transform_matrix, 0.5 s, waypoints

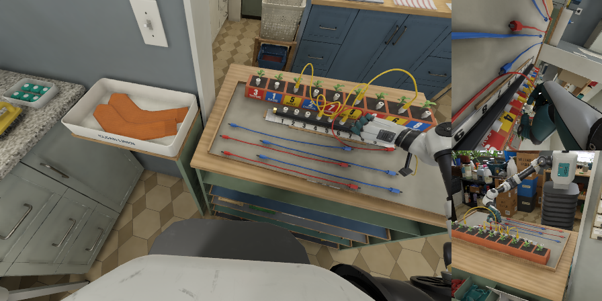R 555 -474 91, 92 -8 -39, 5 100 -7, 11, tips 18 29 106, 18 66 107, 6 43 72, -10 40 65, -21 39 59. Base. Head 3 57. Camera 70 -2 631, 53 3 -85, 6 -100 -1
matrix: -0.398 0.053 0.916 0.555 -0.047 0.996 -0.077 -0.474 -0.916 -0.073 -0.394 0.091; gripper: 0.011; thumb: 0.018 0.029 0.106; index: 0.018 0.066 0.107; middle: 0.006 0.043 0.072; ring: -0.010 0.040 0.065; little: -0.021 0.039 0.059
base: 0.000 0.000 0.000
head: 0.057 0.994

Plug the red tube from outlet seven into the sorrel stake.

matrix: -0.705 -0.195 0.682 0.456 -0.304 0.952 -0.041 -0.449 -0.641 -0.236 -0.730 0.104; index: 0.018 0.065 0.107; middle: 0.006 0.044 0.074; ring: -0.010 0.040 0.066; little: -0.021 0.040 0.058
